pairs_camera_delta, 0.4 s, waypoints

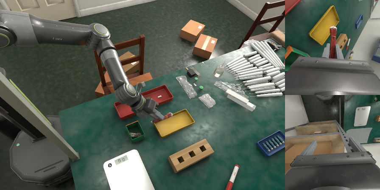R -376 192 191, -3 56 83, 91 -33 26, 110. L 74 101 802, 68 52 52, 67 -15 -73, 17. Camera 857, 3 -56 -83

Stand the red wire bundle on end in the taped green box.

R: position x=+0 y=+0 z=+0 | L: position x=-38 y=-8 z=-18 rotation rx=-23.2 ry=-16.2 rz=-6.7 grip=-17
